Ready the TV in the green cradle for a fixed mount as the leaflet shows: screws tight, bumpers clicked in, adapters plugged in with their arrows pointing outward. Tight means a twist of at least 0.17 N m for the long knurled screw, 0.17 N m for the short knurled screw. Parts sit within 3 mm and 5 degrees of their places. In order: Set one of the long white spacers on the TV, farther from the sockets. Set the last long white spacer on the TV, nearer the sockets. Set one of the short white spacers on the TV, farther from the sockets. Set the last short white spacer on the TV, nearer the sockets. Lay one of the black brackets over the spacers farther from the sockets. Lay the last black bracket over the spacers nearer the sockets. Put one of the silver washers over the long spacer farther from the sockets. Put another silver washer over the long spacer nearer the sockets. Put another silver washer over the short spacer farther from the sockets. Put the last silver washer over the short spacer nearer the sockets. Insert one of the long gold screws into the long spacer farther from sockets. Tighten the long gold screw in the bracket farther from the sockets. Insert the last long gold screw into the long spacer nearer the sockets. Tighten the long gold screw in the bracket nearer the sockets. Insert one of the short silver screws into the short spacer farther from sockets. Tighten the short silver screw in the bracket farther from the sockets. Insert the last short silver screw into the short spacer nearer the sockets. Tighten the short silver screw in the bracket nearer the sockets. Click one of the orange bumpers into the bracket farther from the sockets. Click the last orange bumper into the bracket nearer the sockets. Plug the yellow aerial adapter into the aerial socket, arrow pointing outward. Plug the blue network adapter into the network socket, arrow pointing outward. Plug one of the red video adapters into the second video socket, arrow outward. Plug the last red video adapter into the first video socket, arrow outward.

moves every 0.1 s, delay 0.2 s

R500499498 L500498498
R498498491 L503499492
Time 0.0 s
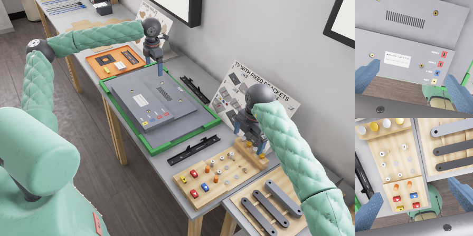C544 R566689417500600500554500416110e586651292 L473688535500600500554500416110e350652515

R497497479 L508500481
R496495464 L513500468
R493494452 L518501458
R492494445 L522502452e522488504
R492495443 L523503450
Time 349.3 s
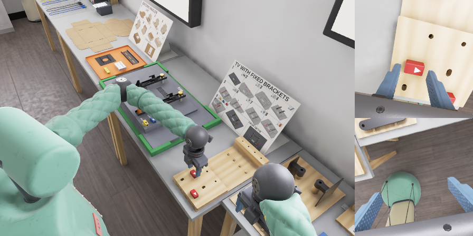C544 R554682334500600500554500416110e566656212 L520743421500600500554500416044e433701511

L499507500
hold
hold
L499499500500500500479
hold
hold
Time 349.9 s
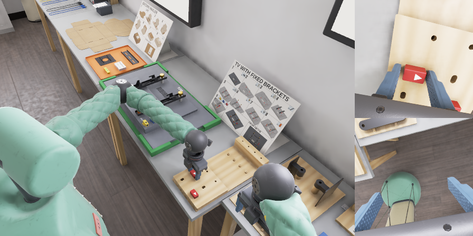C544 R554682334500600500554500416110e566656212 L520747421500600500554500416044e432702511

hold
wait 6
L499486500
L498473501
L496460506
L491456513
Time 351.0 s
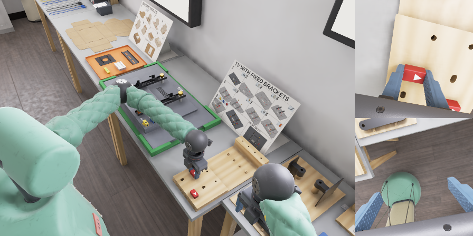C544 R554682334500600500554500416110e566656212 L520743421500600500554500416033e433700511

L484463527
L479476540e461483514
L475488548e451487514
L474495549
L474499549
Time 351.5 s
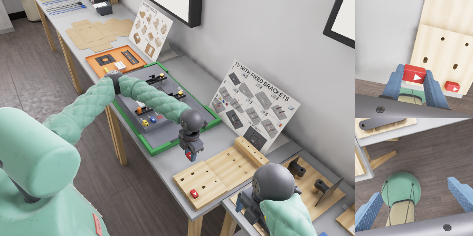C544 R554682334500600500554500416110e567656212 L514726432500600500554500416033e422691516

L475499548
L475499548
L474499549
L474499549e454491500
L474499549e455489499
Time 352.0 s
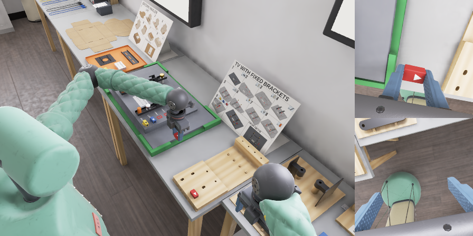C544 R554682334500600500554500416110e566656212 L501725459500600500554500416033e392688521

L474499549
L475499548
L476498546
L477500543
L483504530
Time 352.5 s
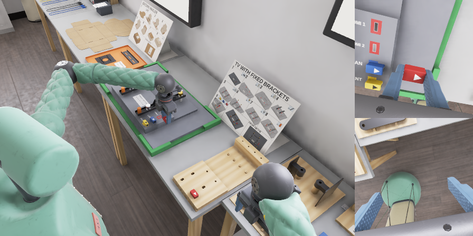C544 R554682334500600500554500416110e566657212 L486726489500600500554500416033e362682519

L490507517
L496504507
hold
L500498499
hold
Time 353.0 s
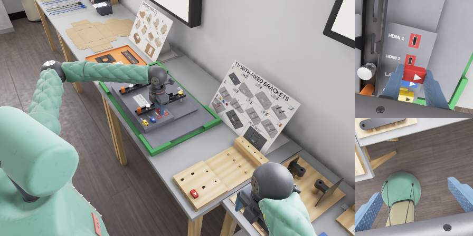C544 R554682334500600500554500416110e566657212 L480728501500600500554500416033e355681518

hold
hold
L500498498
hold
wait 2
L500507499
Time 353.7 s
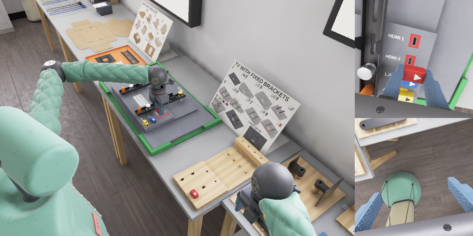C544 R554682334500600500554500416110e566657212 L480728501500600500554500416033e355681518

L501515499500499500500
L500516499
L500513499
L499509499
L499506499
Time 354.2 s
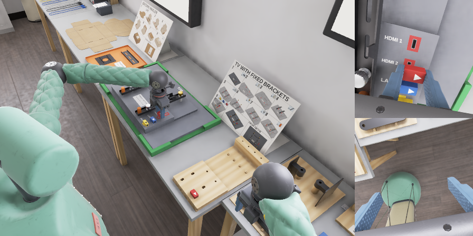C544 R554682334500600500554500416110e566657212 L480734501500600500555500416033e355683518

hold
hold
hold
L500505498
L500509498
L500512498e505501501
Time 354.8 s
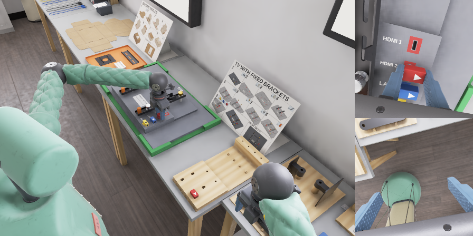C544 R554682334500600500554500416110e566657212 L480736501500600500555500416033e355683518

L500514498
L500511498
hold
hold
L500504498
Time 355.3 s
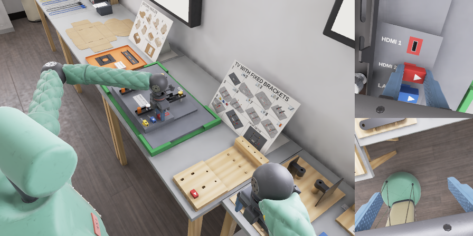C544 R554682334500600500554500416110e567656212 L480738501500600501555501416033e355683518

L500498498
L500497498
hold
hold
hold
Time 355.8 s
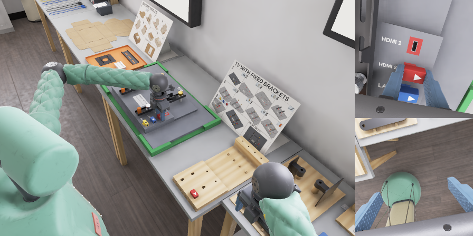C544 R554682334500600500554500416110e567656212 L480738501499600500555500416033e355683518

L499498498500500500500
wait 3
L500498498500500500511
hold
hold
L499498499
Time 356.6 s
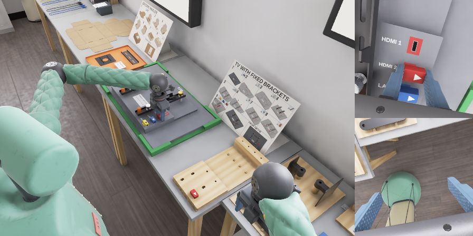C544 R554682334500600500554500416110e566656212 L480738501500600501555501416036e355683518

hold
L500489499
L501477497
L506476484
L512483467
L517491455
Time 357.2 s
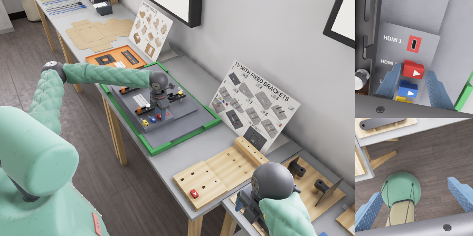C544 R554682334500600500554500416110e566656212 L481733500500600500555500416044e356682518

L518496451
L519498449e540508506
L518499450e541507505
L518499449e544509504
L518499450499501500500e546510502
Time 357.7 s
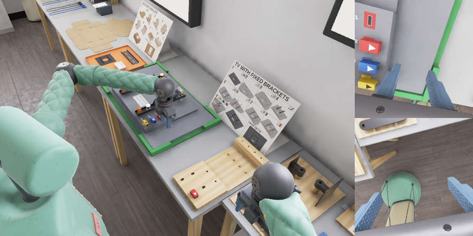C544 R554682334500600500554500416110e567656212 L489729478500600501555501416044e371685520

L518498450
L518498450
L518499450
L518499451
L518499450e556508490
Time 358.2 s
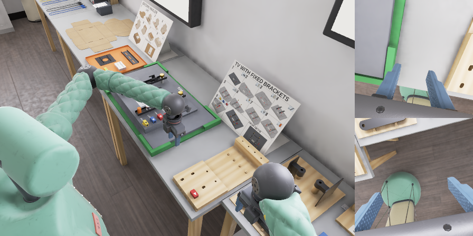C544 R554682334500600500554500416110e566656212 L499729450500600500554500416044e396689521

L518499451e555507488
L518499450e556508485
L517499451e555509482
L518499450e556508479
L517500452e553507477
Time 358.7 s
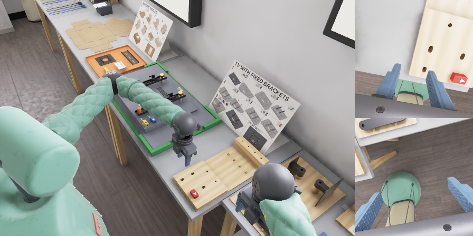C544 R554682334500600500554500416110e566656212 L509729423499600500554500416044e426693515

L515508456
L512519463
L507524477
L502521491
L499513498
